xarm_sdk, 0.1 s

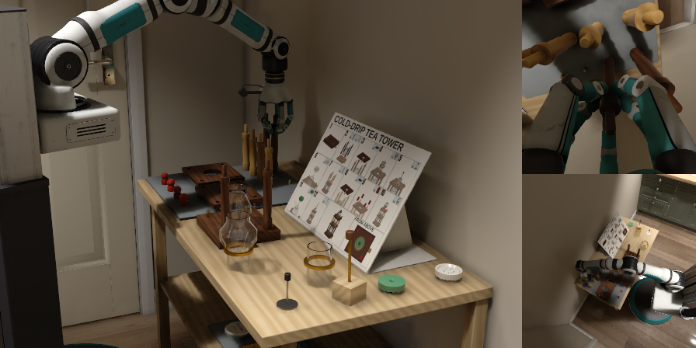R 755 35 148, 1 0 -100, 100 6 1, 16, tips 0 -15 145, 16 -5 145, 10 14 145, -10 13 145, -14 -5 145. Base. Camera -603 -1648 715, 58 75 -31, 79 -61 0
arm.set_servo_cartesian([754.5, 35.1, 147.8, 179.7, -0.1, 93.3])
arm.set_gripper_position(87)
arm.move_thumb(0.0, -15.4, 144.6)
arm.move_index(15.7, -4.8, 145.1)
arm.move_middle(9.9, 13.6, 145.2)
arm.move_ring(-9.6, 12.9, 145.0)
arm.move_little(-14.5, -4.7, 145.1)
base.move(0.0, 0.0, 0.0)

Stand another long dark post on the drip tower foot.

arm.set_servo_cartesian([752.8, 30.8, 174.7, 179.7, -0.1, 93.3])
arm.set_gripper_position(92)
arm.move_thumb(0.0, 9.6, 126.6)
arm.move_index(-19.3, 6.2, 115.1)
arm.move_middle(-12.1, -16.4, 115.2)
arm.move_ring(12.4, -17.1, 114.0)
arm.move_little(19.5, 7.3, 115.1)
base.move(-0.1, 0.1, 0.0)
